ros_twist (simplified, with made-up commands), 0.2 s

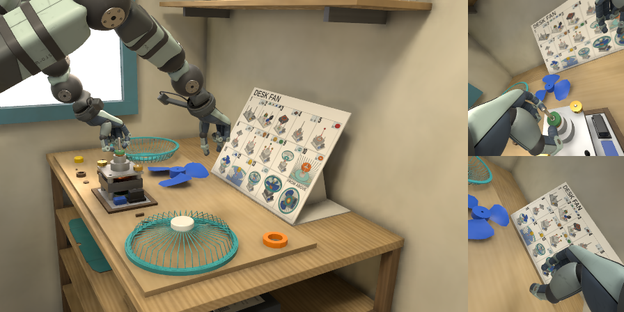R 621 -96 164, 0 0 -100, 96 29 0, 17, tips 12 19 104, 13 60 106, 5 37 62, -9 34 55. L 442 80 133, 14 -26 -95, -86 -51 1, 18, tips 13 -18 90, 14 -61 92, 6 -36 62, -8 -34 55. Base. Camera 124 -1003 469, 50 81 -30, 86 -51 4

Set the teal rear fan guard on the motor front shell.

right_twist: {linear: {x: 0.002, y: -0.001, z: -0.001}, angular: {x: 0.00, y: 0.00, z: 0.00}}
right_gripper: {position: 0.017}
right_thumb: {thumb_x: 0.000, thumb_y: 0.000, thumb_z: 0.000}
right_index: {index_x: 0.000, index_y: 0.000, index_z: 0.000}
right_middle: {middle_x: 0.000, middle_y: 0.000, middle_z: 0.000}
right_ring: {ring_x: 0.000, ring_y: 0.000, ring_z: 0.000}
left_twist: {linear: {x: 0.000, y: -0.003, z: 0.144}, angular: {x: 0.00, y: 0.00, z: 0.00}}
left_gripper: {position: 0.018}
left_thumb: {thumb_x: 0.000, thumb_y: 0.000, thumb_z: 0.000}
left_index: {index_x: 0.000, index_y: 0.000, index_z: 0.000}
left_middle: {middle_x: 0.000, middle_y: 0.000, middle_z: 0.000}
left_ring: {ring_x: 0.000, ring_y: 0.000, ring_z: 0.000}
cmd_vel: {linear: {x: 0.000, y: 0.000}, angular: {z: 0.00}}
